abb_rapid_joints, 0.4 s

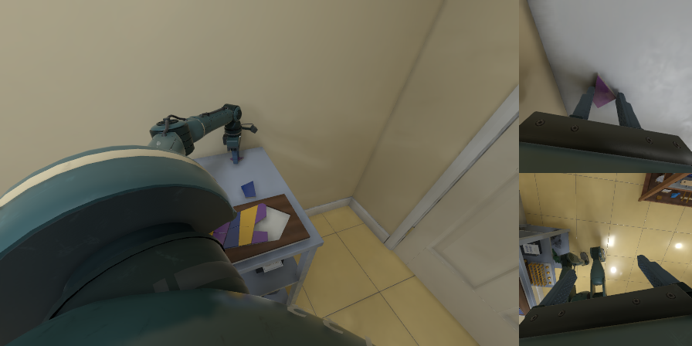R joints -12 125 34 125 -52 85 -133, 320 -266 296, 0 0 -100, 0 -100 0, 110. L joints 55 68 -56 44 81 -82 -66, 421 663 20, 1 0 -100, -63 -78 -1, 39. Torso joints 324. Base. Head 52 40. Camera 82 67 502, 48 60 -64, 78 -62 0
T_ROB_R: MoveAbsJ [-12.1,124.9,34.4,124.8,-51.5,84.8,-132.5], vmax, fine, tool0;
T_ROB_R: g_MoveTo 110.0;
T_ROB_L: MoveAbsJ [55.1,68.1,-56.1,44.4,80.5,-81.6,-65.6], vmax, fine, tool0;
T_ROB_L: g_MoveTo 39.1;
Set_torso [324.3];
Set_base [0.0,0.0,0.0];
Set_head [51.6,40.0];

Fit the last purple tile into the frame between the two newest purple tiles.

T_ROB_L: MoveAbsJ [54.8,72.5,-55.1,53.1,81.3,-84.4,-59.4], vmax, fine, tool0;
T_ROB_L: g_MoveTo 28.4;
Set_base [-0.1,0.0,0.0];
